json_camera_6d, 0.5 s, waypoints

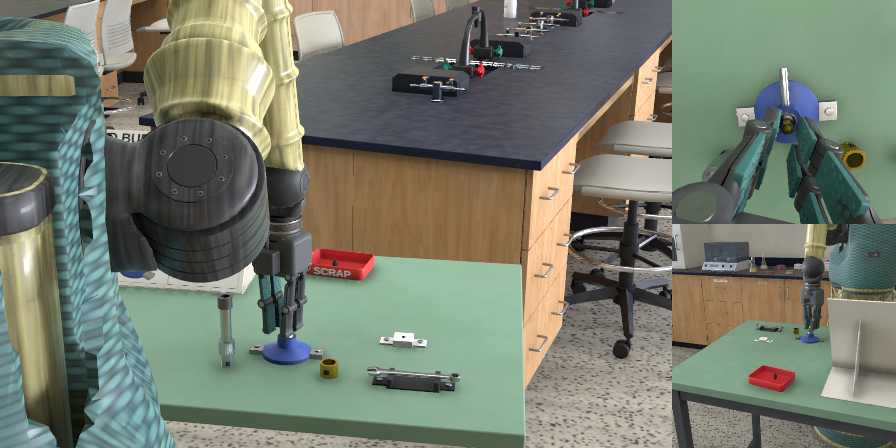R -84 152 1576, 0 95 32, 86 17 -48, 19. Camera 1575, 0 -95 -32
{"arm": {"position": [-0.084, 0.152, 1.576], "rotation": [0.508, -0.277, 0.816, 0.861, 0.165, -0.480], "gripper": 0.019}}

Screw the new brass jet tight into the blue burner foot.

{"arm": {"position": [-0.073, 0.152, 1.576], "rotation": [-0.430, -0.292, 0.854, 0.903, -0.136, 0.408], "gripper": 0.019}}
